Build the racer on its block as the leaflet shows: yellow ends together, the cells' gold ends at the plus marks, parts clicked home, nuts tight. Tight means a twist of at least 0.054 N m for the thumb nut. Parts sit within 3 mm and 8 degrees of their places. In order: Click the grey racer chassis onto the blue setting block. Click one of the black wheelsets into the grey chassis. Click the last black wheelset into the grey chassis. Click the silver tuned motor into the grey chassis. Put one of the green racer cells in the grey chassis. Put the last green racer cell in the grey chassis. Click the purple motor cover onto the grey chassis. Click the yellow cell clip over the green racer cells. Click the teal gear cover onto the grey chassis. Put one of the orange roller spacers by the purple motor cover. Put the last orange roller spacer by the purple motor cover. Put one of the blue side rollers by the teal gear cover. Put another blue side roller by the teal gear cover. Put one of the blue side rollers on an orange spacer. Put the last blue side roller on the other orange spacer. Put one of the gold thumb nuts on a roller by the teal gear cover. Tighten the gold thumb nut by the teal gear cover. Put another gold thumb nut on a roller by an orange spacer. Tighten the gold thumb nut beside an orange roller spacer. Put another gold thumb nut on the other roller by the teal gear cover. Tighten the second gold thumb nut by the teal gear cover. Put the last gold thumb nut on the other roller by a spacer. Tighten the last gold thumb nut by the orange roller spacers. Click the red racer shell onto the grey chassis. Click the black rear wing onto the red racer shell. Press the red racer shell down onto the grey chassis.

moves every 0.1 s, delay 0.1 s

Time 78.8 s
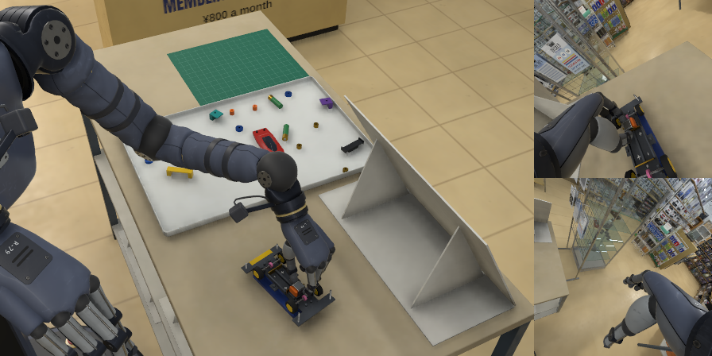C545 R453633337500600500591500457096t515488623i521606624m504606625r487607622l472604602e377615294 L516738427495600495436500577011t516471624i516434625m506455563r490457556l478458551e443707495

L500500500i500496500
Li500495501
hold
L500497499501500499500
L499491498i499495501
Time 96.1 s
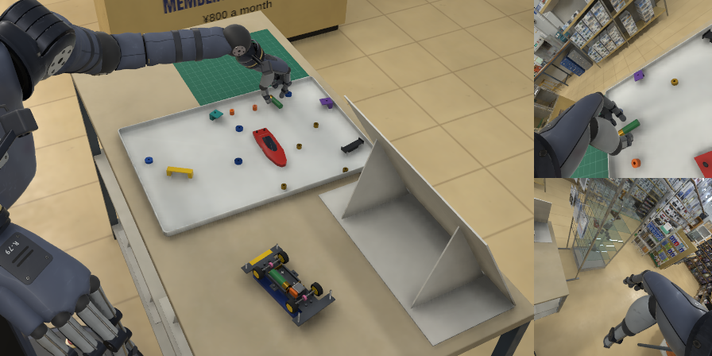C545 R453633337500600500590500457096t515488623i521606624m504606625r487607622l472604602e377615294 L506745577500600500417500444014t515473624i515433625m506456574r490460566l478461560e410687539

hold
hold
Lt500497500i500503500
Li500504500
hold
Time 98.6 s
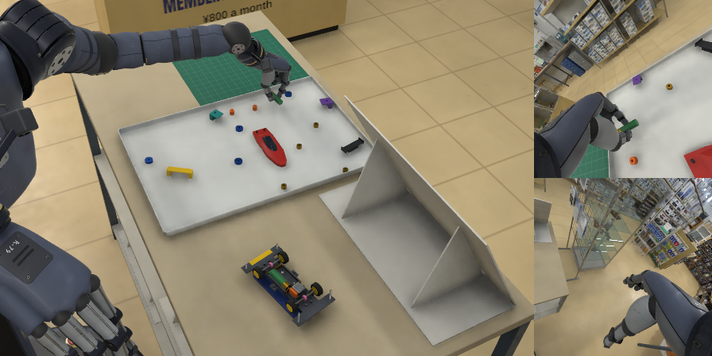C545 R453633337500600500590500457096t515488623i521606624m504606625r487607622l472604602e377615294 L506739572500600500417500444002t515467624i517443626m506456564r490459557l479459552e408686539

L502489448500499500500e495508494
L502491446e498509493
L503491446t502489497r500498499
L502491446499499500500
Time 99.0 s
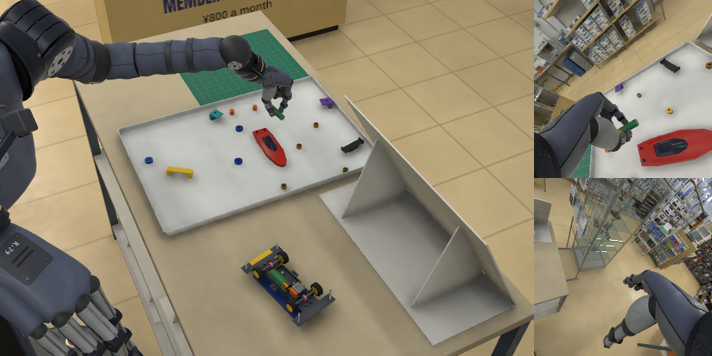C545 R453633337500600500590500457096t515488623i521606624m504606625r487607622l472604602e377615294 L507733547501600501418501442003t515467624i517443626m506455563r490458556l478459551e406691535

L502491446
L502493446500499501500
L502494446
L502495446e518509488
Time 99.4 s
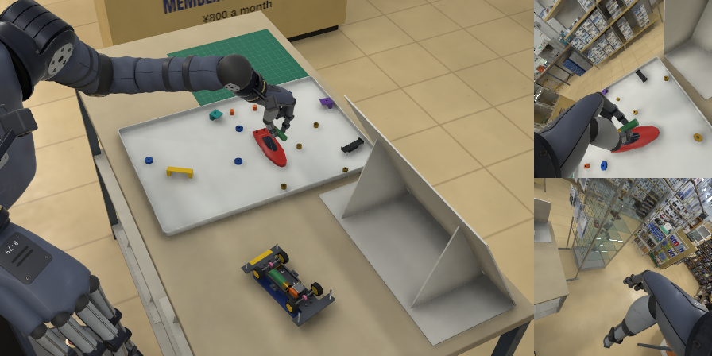C545 R453633337500600500590500457096t515488623i521606624m504606625r487607622l472604602e377615294 L508730523500600501419501441003t516466624i517443626m506455563r490457556l478458551e411696530

L502496446499499500500e520510487
L502497446
L502497446
L502498445
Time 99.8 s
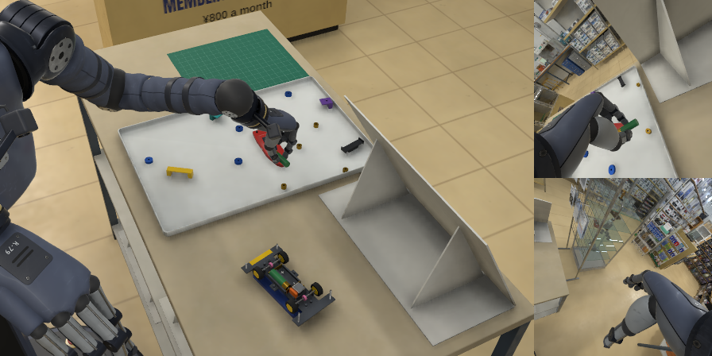C545 R453633337500600500590500457096t515488623i521606624m504606625r487607622l472604602e377615294 L509729500500600500420501440003t516466624i517443626m506455563r490457556l478458551e420701523

L502499445500499500500
L502499446
L502499446
L502500445499499501500e523509464
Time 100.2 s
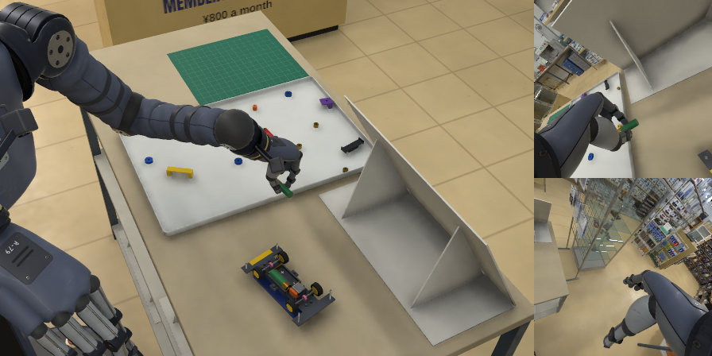C545 R453633337500600500590500457096t515488623i521606624m504606625r487607622l472604602e377615294 L509728476501600501421501439003t516466624i517443626m506455563r490457556l478458551e430707509

L502501445
L502501446
L502502446500499500500
L502502447
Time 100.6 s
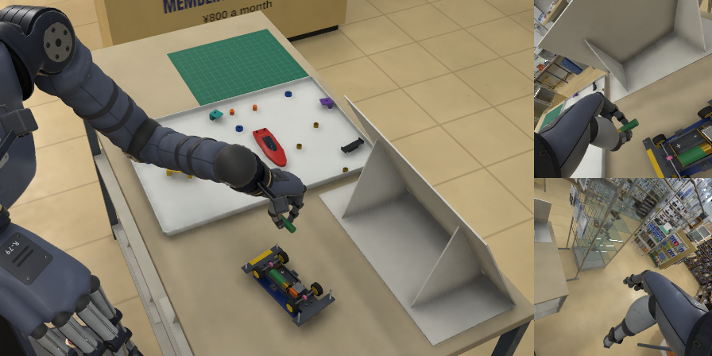C545 R453633337500600500590500457096t515488623i521606624m504606625r487607622l472604602e377615294 L510729452500600500422500438003t516466624i517443626m506455563r490457556l478458551e438710491

L502501450
L501501461
L500501473
L500501486499499500500e505499491
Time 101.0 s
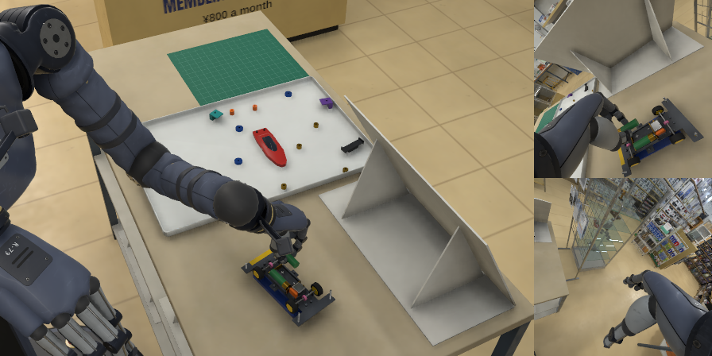C545 R453633336500600500590500457096t515488623i521606624m504606625r487607622l472604602e377615294 L511729435500600501422500437003t516466624i517443626m506455563r490457556l478458551e442710477

Le503499498
hold
hold
L500501501498500500500
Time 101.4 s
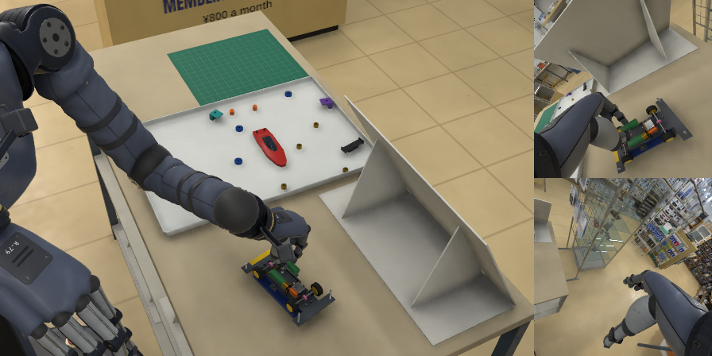C545 R453633337500600500590500457096t515488623i521606624m504606625r487607622l472604602e377615294 L511730434500600500423500437003t516466624i517443626m506455563r490457556l478458551e443710476

L500503502496500500500
L500504502494500501500
L500505502493499501500
L500505502493499501500
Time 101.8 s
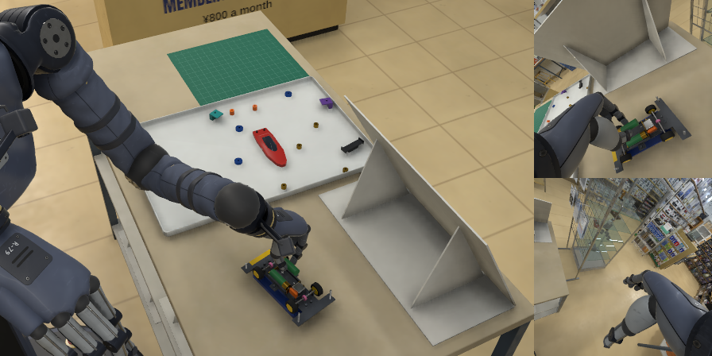C545 R453633337500600500591500457096t515488623i521606624m504606625r487607622l472604602e377615294 L511731434499600493423495437003t516466624i517443626m506455563r490457556l478458551e442711477

L500505502493500501500
L501505502493500501500
L500505502493499501500
L500505502493499502500
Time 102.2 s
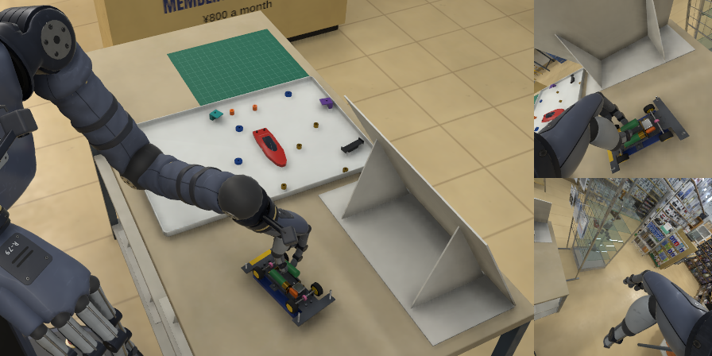C545 R453633337500600500590500457096t515488623i521606624m504606625r487607622l472604602e377615294 L511734434497598481424486437003t516466624i517443626m506455563r490457556l478458551e438713479

L500505502494499501500
L500508501496500501500
L499509501
L500506501
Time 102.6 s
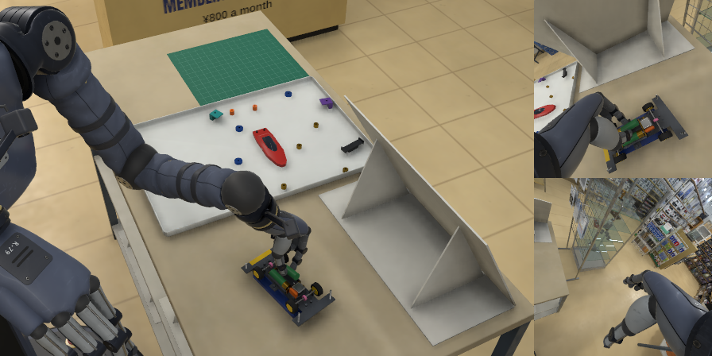C545 R453633337500600500590500457096t515488623i521606624m504606625r487607622l472604602e377615294 L511737435496597475424481438003t516466624i517443626m506455563r490457556l478458551e436713480

hold
L500500500
Lt503489496
Lt502492497i501508497
